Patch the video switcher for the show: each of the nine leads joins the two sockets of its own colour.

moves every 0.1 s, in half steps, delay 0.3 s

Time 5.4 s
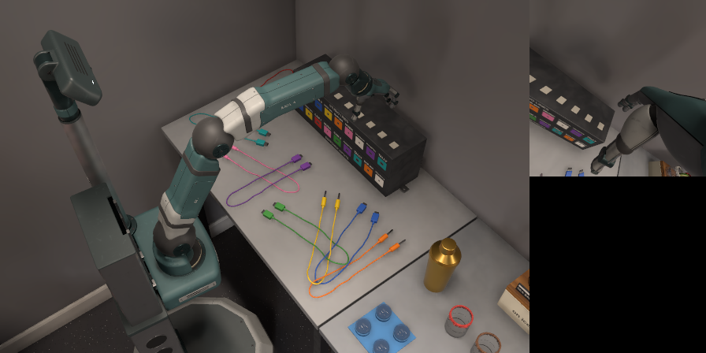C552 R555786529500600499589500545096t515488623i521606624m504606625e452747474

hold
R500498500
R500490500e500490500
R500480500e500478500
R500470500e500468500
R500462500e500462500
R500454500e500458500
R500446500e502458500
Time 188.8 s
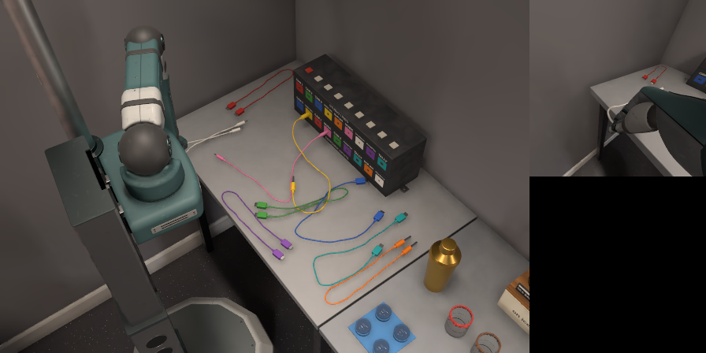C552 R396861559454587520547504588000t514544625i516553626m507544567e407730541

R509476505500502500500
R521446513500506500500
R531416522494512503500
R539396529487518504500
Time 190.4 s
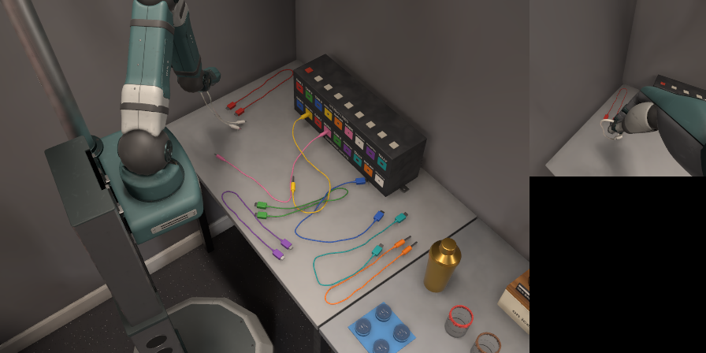C552 R434805587461586535574506567000t515544625i516553626m507545565e430677518

R564454535
R534456502500504498500
R519460478498502498500
R517466464499498494500
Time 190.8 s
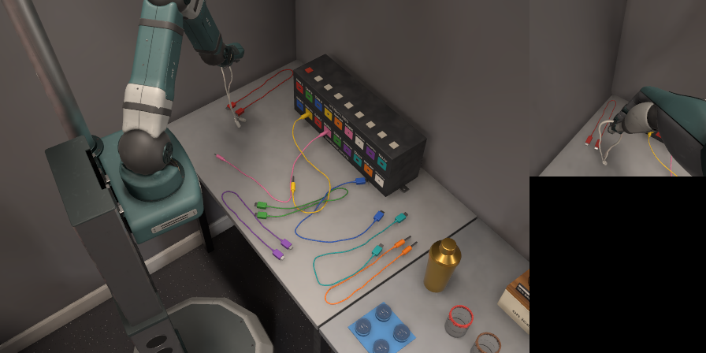C552 R453796602468588535577503564000t515544625i516553626m507545565e436677515

R520478452497498492500
R522486442497500492500
R525478433491500495500
R532464427482500496500
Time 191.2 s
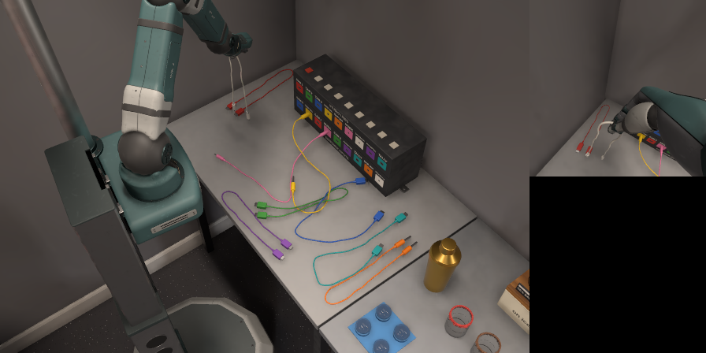C552 R458788596471589534577501564000t515544625i516553626m507545565e436670508

R535464414478500495500
R539474400476498495500
R542486391474498495500
R543494385474496495500
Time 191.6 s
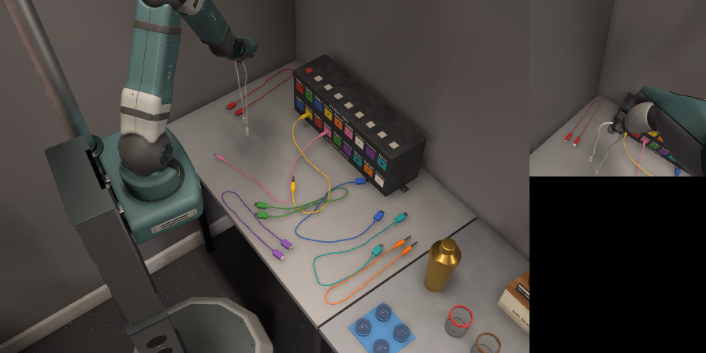C552 R464783582475593527577503563000t515544625i516553626m507545565e436662497

R544498381474496495500
R544500381472496496500
R544502379472494498500
R544502377472494498500
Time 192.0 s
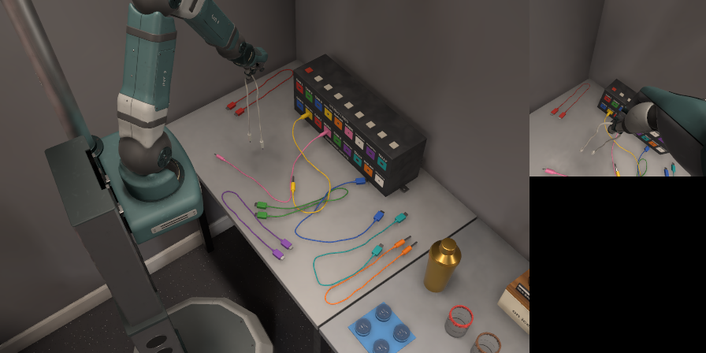C552 R472780557478597510576511564000t515544625i516553626m507545565e435656484

R540502376474494501500
R536504376475494503500
R537506374475494505500
R537506372475492507500
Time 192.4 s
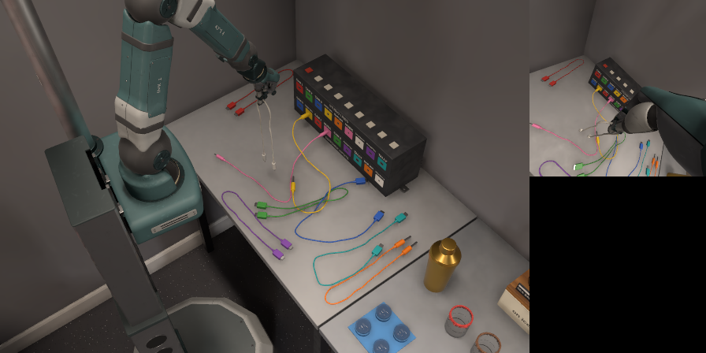C552 R480781531480597490574522563000t515544625i516553626m507545565e435654474

R533508371477494509500
R529508369480494512500
R527508370482496512500
R524508376486498514500
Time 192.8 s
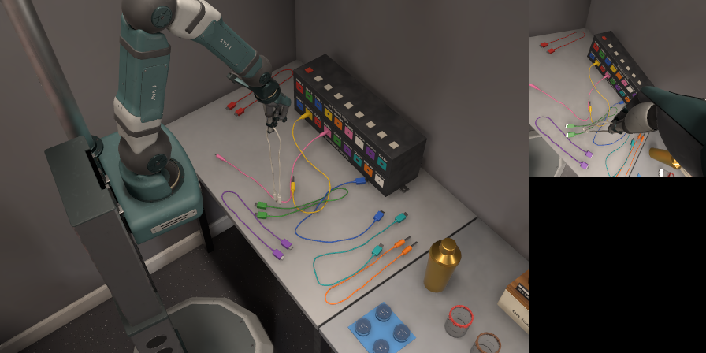C552 R487782505477593473570536562000t515544625i516553626m507545565e436653468

R520508392488500517500
R518508410492502517500
R516508421494502513500
R511506429497500506500
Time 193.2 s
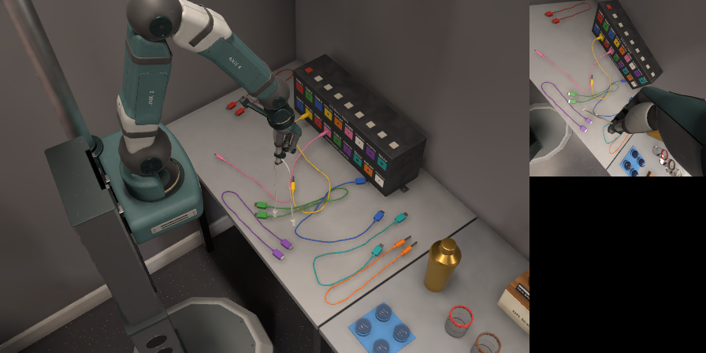C552 R491783479469587462565549558000t515544625i516553626m507545565e441653463

R508504439
R507502448
R504502468
R504500488500498500500
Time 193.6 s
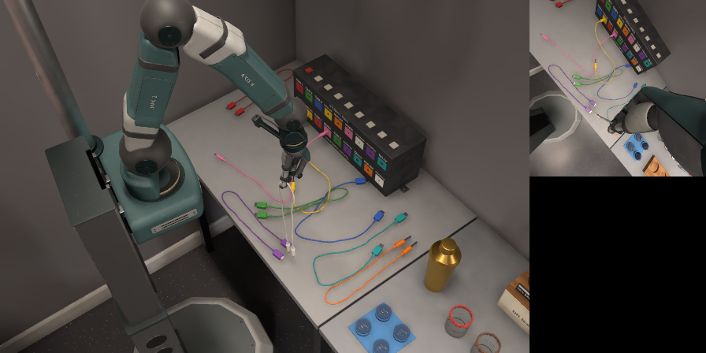C552 R493785465462583459561556556000t515544625i516553626m507545565e445654460

hold
R500500500500500500500
hold
hold
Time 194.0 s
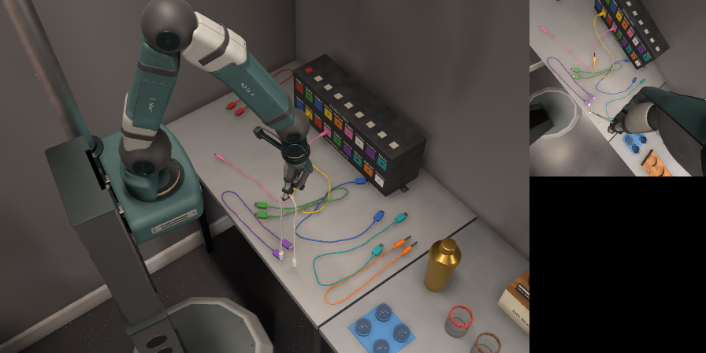C552 R494785458462583458561556556000t515544625i516553626m507545564e445655458

hold
hold
hold
hold
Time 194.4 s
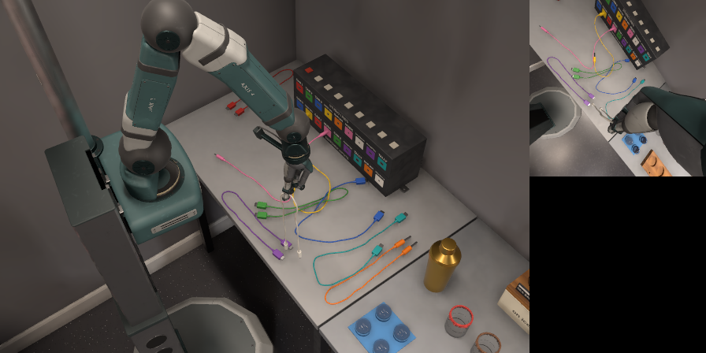C552 R494785458462583458561556556000t515544625i516553626m507545565e446655458

hold
hold
hold
hold
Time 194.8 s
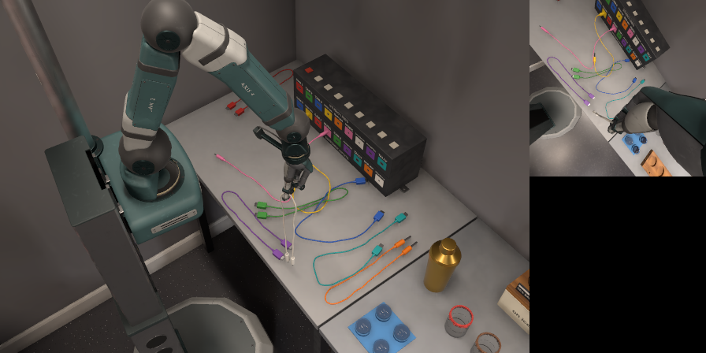C552 R494785458462583458561556556000t515544625i516553626m507545565e446655458

hold
hold
hold
hold
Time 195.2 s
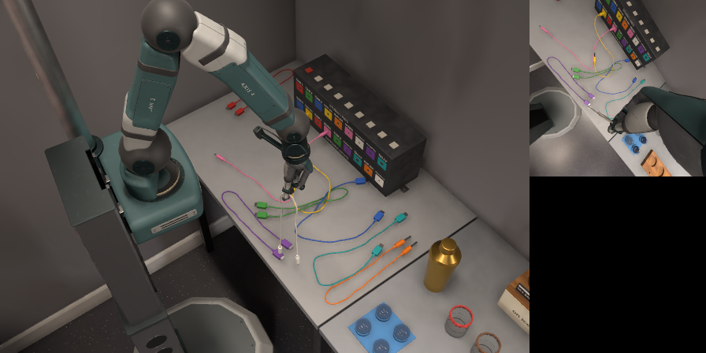C552 R494785458462583458561556556000t515544625i516553626m507545564e446655458

hold
hold
hold
hold
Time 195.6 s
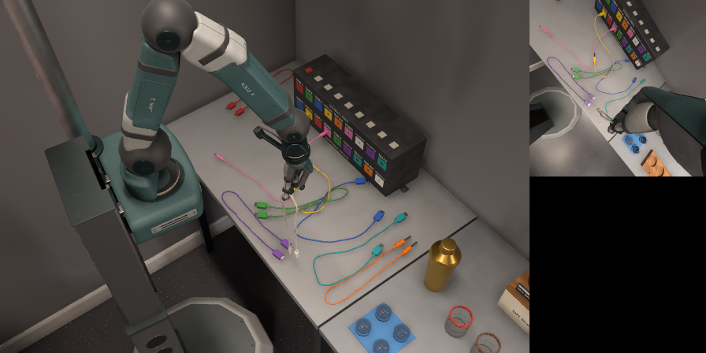C552 R494785458462583458561556556000t515544625i516553626m507545565e446655458

hold
hold
hold
hold
